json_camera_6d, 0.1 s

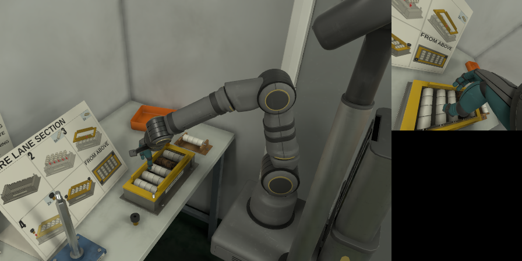R -158 99 1025, -4 82 57, -41 -53 74, 42, tips 13 12 104, 20 67 106, 6 67 105. Base. Camera 1582, 3 -81 -58
{"arm": {"position": [-0.158, 0.099, 1.025], "rotation": [-0.912, 0.208, -0.355, -0.410, -0.533, 0.740], "gripper": 0.042, "thumb": [0.013, 0.012, 0.104], "index": [0.020, 0.067, 0.106], "middle": [0.006, 0.067, 0.105]}, "base": [0.000, 0.000, 0.000]}

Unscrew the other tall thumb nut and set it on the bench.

{"arm": {"position": [-0.145, 0.074, 1.063], "rotation": [-0.990, -0.103, 0.094, 0.136, -0.567, 0.813], "gripper": 0.042, "thumb": [0.013, 0.011, 0.104], "index": [0.020, 0.067, 0.106], "middle": [0.006, 0.067, 0.105]}, "base": [0.000, 0.000, 0.000]}
